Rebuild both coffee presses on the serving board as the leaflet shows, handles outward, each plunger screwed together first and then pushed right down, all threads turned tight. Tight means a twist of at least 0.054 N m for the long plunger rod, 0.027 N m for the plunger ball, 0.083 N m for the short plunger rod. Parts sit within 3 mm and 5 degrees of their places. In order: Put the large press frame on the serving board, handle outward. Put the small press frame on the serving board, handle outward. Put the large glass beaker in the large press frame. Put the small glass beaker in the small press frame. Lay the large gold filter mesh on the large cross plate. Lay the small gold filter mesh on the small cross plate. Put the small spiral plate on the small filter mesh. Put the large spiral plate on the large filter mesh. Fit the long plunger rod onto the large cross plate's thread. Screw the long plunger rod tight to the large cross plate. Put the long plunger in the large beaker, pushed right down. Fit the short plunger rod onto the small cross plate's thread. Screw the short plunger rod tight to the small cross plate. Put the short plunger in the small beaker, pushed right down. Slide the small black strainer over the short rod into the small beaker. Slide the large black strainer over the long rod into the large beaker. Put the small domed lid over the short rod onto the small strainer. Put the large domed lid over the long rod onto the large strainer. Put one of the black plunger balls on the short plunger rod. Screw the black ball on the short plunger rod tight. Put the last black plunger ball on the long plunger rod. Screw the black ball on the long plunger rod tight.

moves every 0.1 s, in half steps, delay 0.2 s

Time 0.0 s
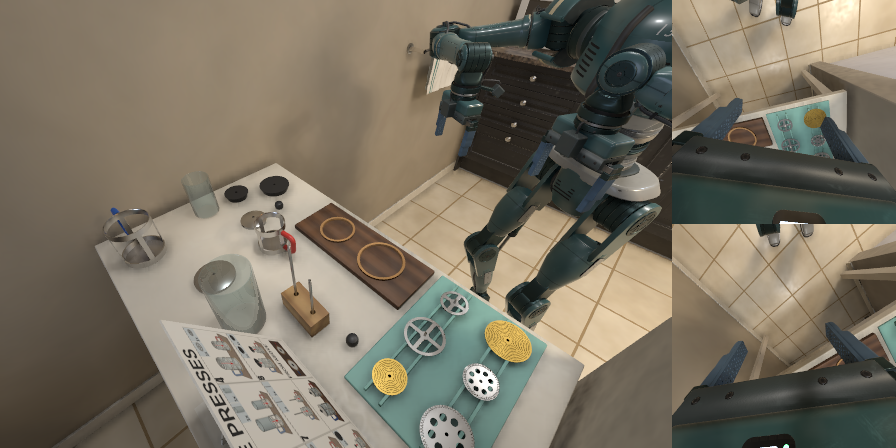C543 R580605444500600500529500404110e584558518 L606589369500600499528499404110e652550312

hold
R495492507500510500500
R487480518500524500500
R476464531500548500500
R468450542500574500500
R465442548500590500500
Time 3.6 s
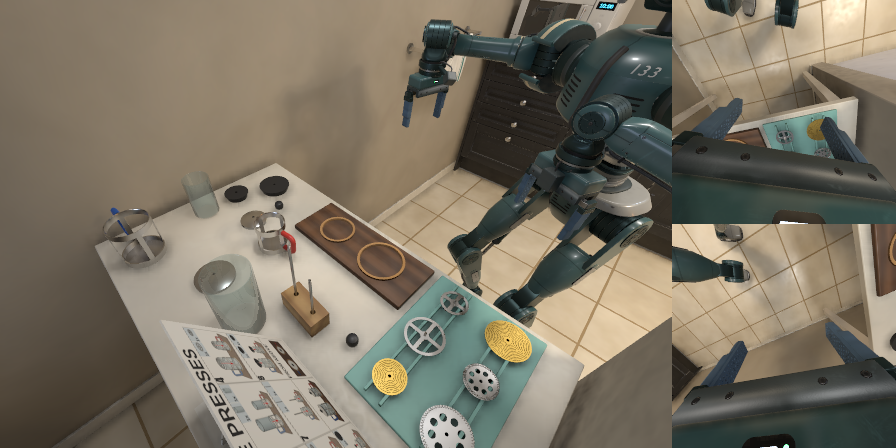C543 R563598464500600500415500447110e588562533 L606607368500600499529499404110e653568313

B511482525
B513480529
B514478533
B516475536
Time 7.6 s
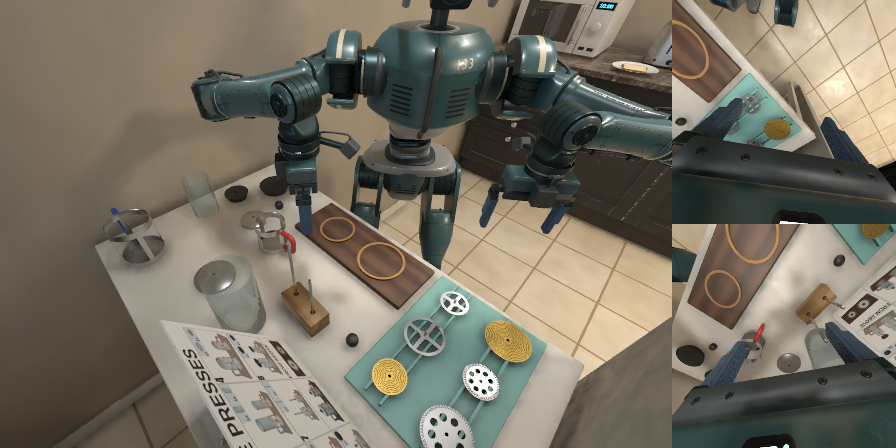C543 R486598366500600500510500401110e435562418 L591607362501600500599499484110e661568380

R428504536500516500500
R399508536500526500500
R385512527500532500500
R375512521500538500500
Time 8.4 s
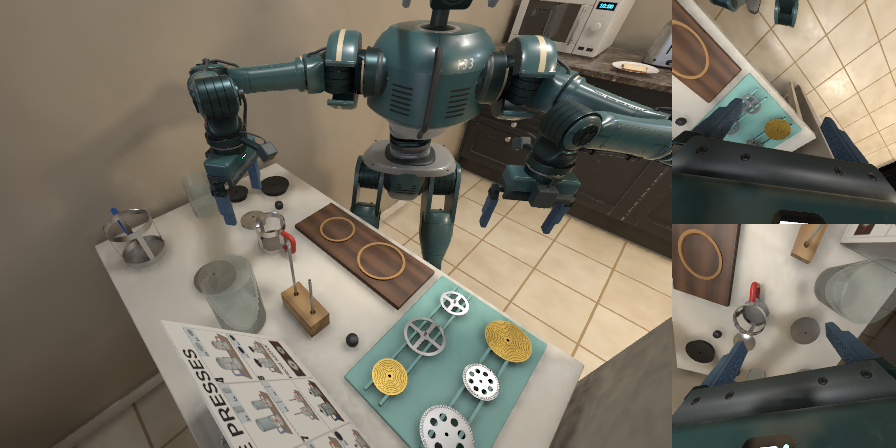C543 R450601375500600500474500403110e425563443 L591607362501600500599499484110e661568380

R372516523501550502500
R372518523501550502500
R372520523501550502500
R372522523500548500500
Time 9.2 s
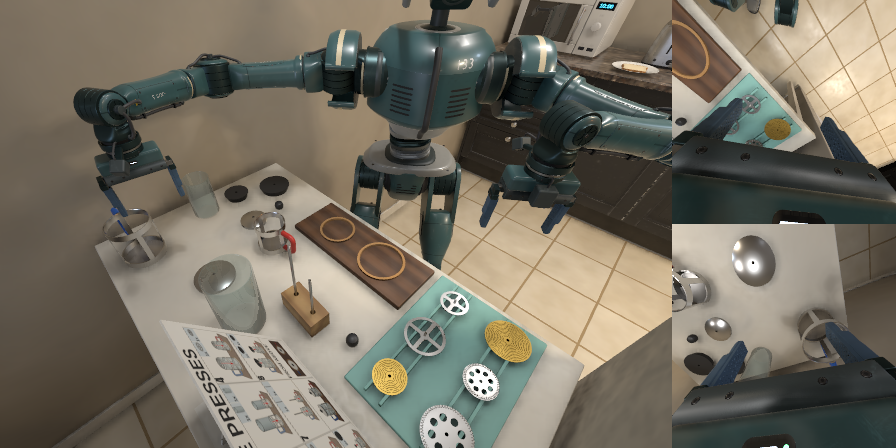C543 R395609385501600500417501445110e424563454 L591607362501600500599499484110e661568380

R409534512499528503500
R446530509501516502500
R478520501501506502500
R495508496
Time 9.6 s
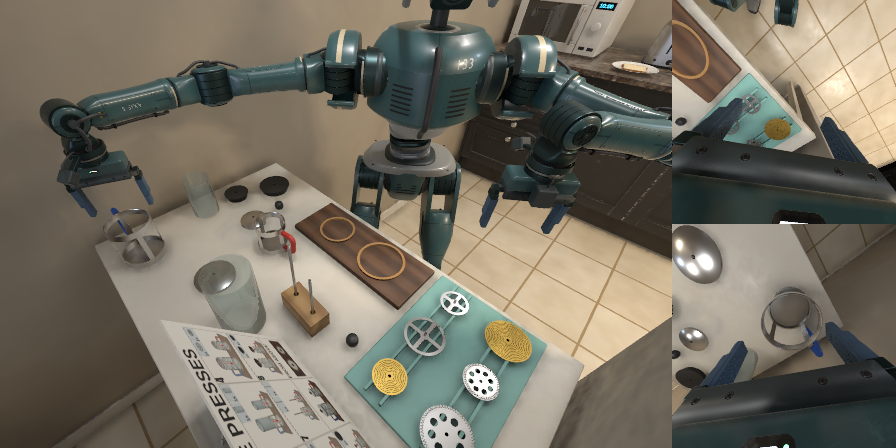C543 R373616389501600500406501466110e425564444 L591607362501600500599499484110e661568380

hold
R501500497
hold
hold
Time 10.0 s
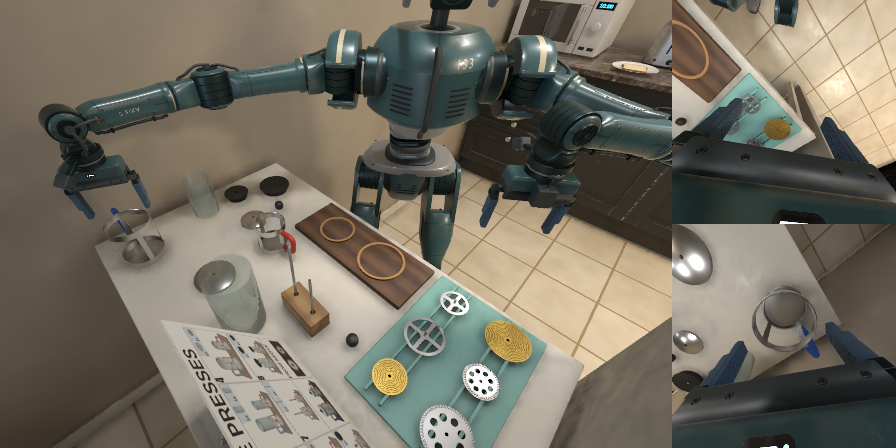C543 R371618389500600500406500467110e426564440 L591607362501600500599499484110e661568380

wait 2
R501516497
R500534496
R500550496499500498500
R499556498
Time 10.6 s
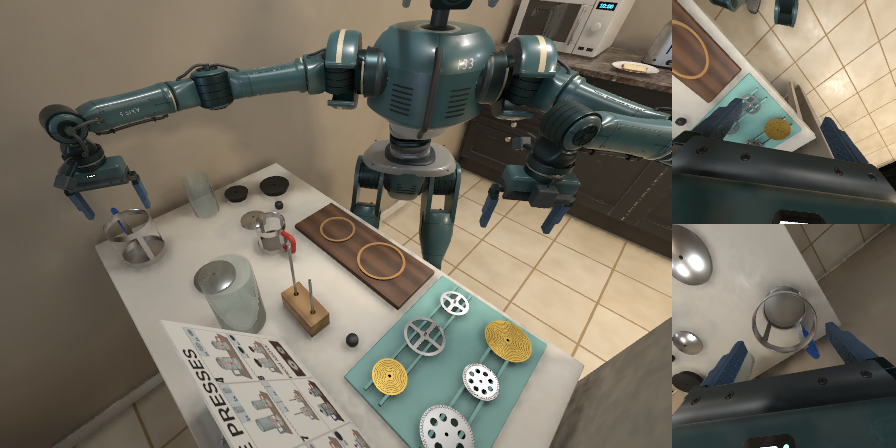C543 R372619388500600500406500467110e426565440 L591607362501600500599499484110e661568380

R500546500
R500528500
R499512498
hold
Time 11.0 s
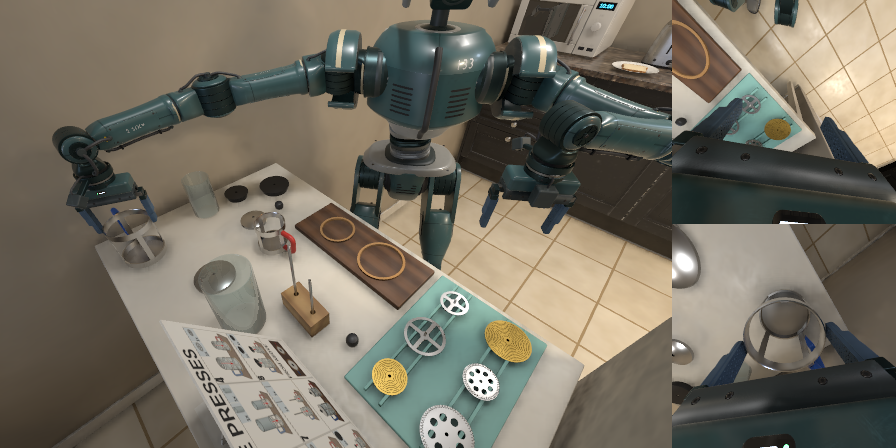C543 R372630388501600500406501467110e427569438 L591607362501600500599499484110e661568380

R500500500
hold
R500500500500500500487
R500500500
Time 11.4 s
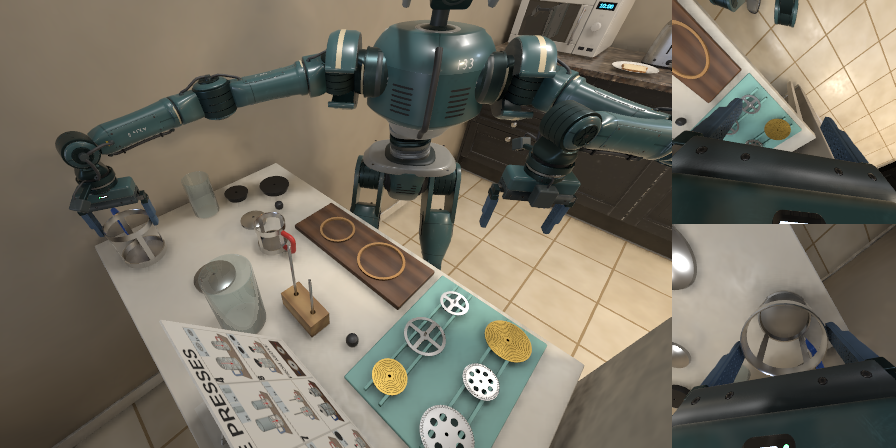C543 R371631387501600500406501467110e427569438 L591607362501600500599499484110e661568380

hold
hold
hold
hold
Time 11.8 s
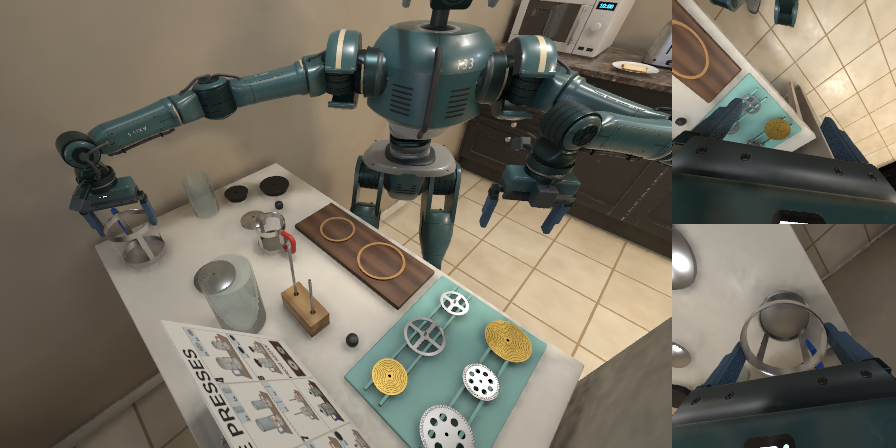C543 R371631388501600500406501467104e427569438 L591607362501600500599499484110e661568380

R500480500
R502456499500498500500
R513424500498484501500
R532406497498466501500
R563416491500456500500
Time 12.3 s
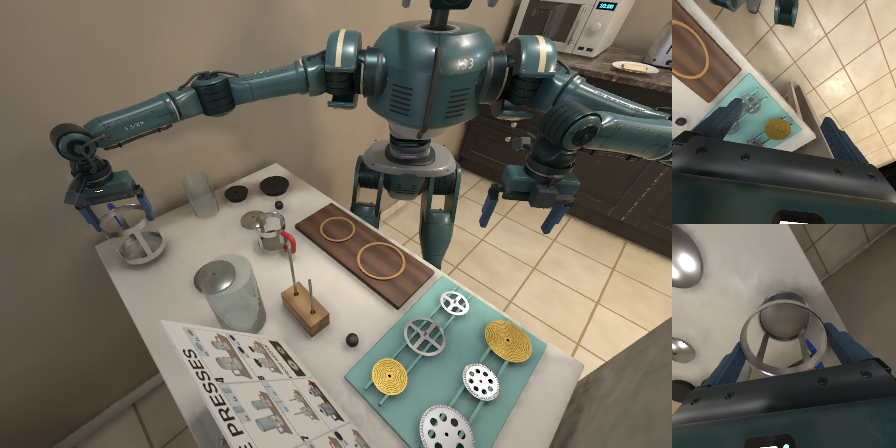C543 R372625387501600500406501465104e427568438 L591607362501600500599499484110e661568380

R593440487501452502500
R612462486500446500500
R622474487502440499500
R629484483502436499500
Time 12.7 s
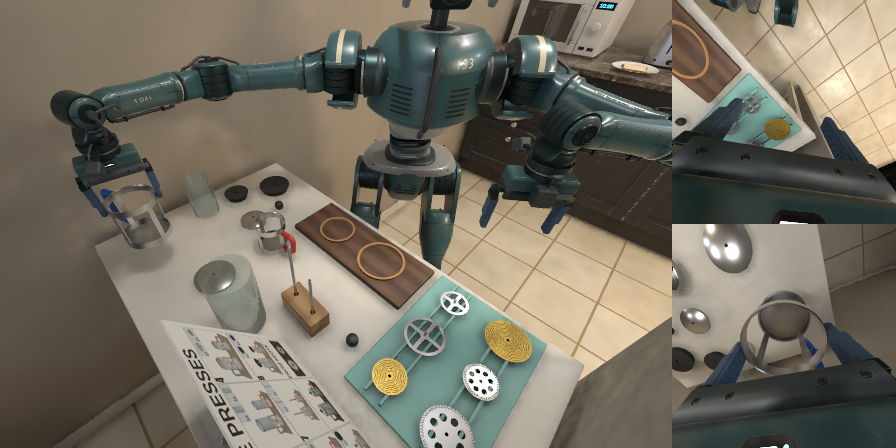C543 R387610386499600500423499437104e424563450 L591607362501600500599499484110e661568380

R631488482502432499500
R631490482502430499500
R629492483502428499500
R632496484499426498500
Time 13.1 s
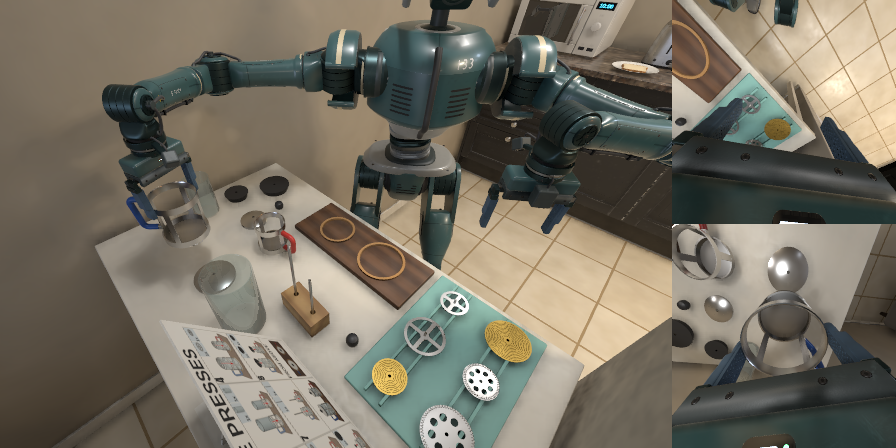C543 R414606383499600501461500408104e423562456 L591607362501600500599499484110e661568380

R634498483499426498500e500500470
R633498481502426499500e503500455
R633498481502424499500
R633498481502424499500
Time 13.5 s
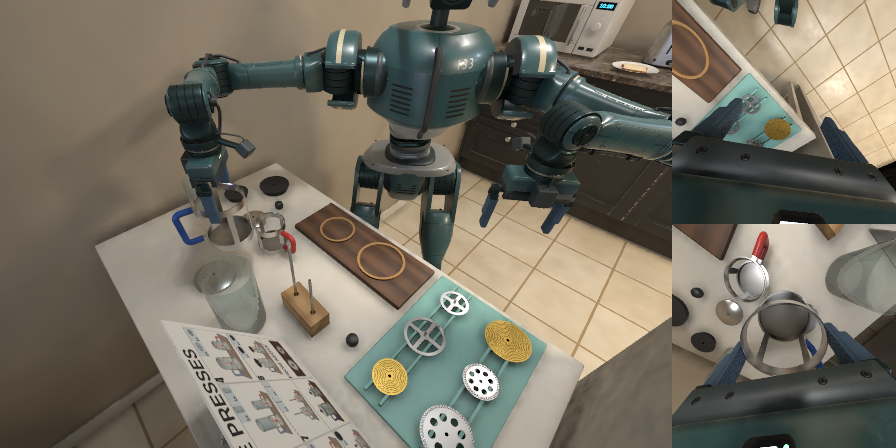C543 R442605380499600500513500401104e424563453 L591607362501600500599499484110e661568380

R632500484500424500500
R630500485500426500500
R629502483499428498500
R631502482501430497500
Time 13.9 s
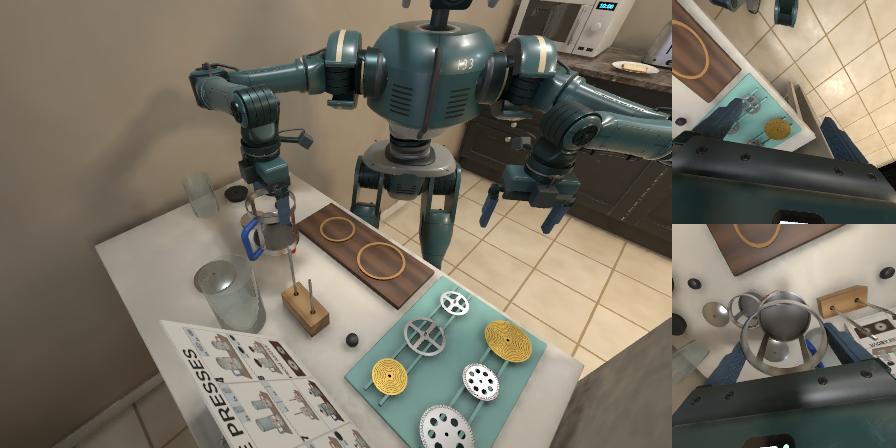C543 R469605376498600501564501424104e426564438 L591607362501600500599499484110e661568380

R632504484502432499500e554502401
R630506485500436500500
R630508485500438500500
R628514486499440498500
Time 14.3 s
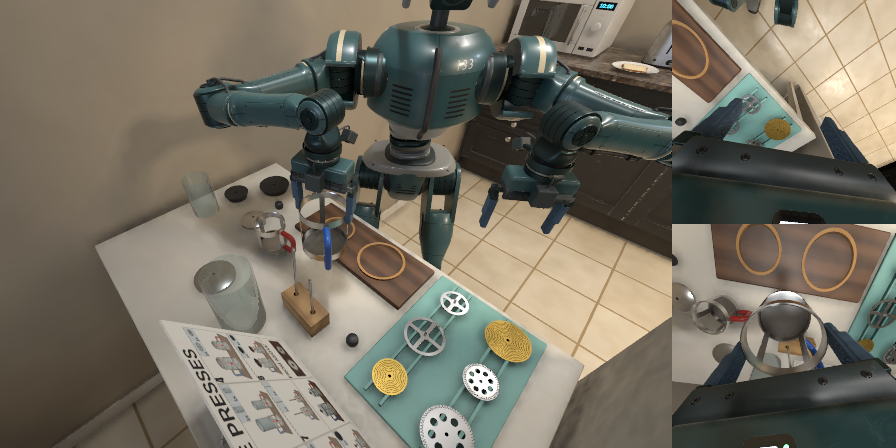C543 R497606373498600501594502466104e436566418 L591607362501600500599499484110e661569380

R626522485499444498500
R603538488499454498500
R572554491500462500500
R537548496500476500500
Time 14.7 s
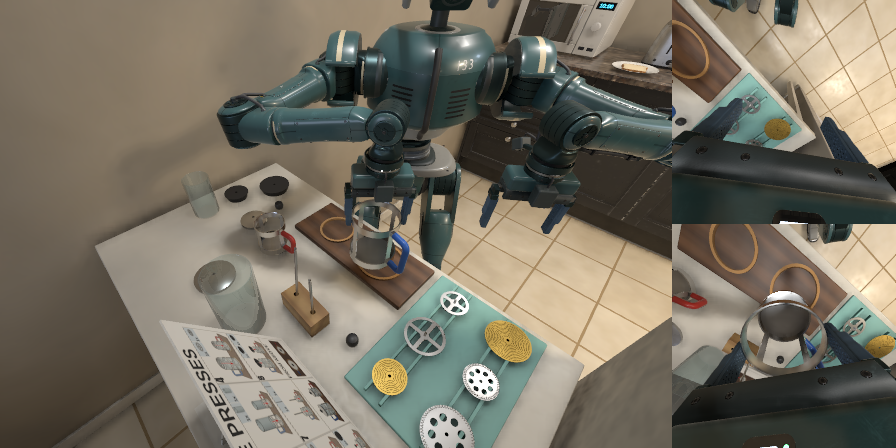C543 R524610370499600500600501508104e453567399 L591607362501600500599499484110e661569380

R512530498499488498500
R500512500
hold
hold
